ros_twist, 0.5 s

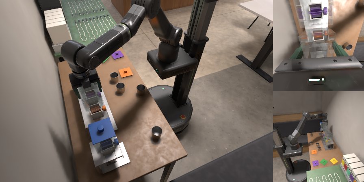R 662 297 313, -2 0 -100, -100 0 2, 88. Base. Camera 652 853 912, -24 -61 -76, -92 39 -1

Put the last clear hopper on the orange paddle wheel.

twist: {linear: {x: 0.004, y: 0.004, z: -0.023}, angular: {x: 0.00, y: 0.00, z: 0.00}}
gripper: {position: 0.077}
cmd_vel: {linear: {x: 0.000, y: 0.000}, angular: {z: 0.000}}
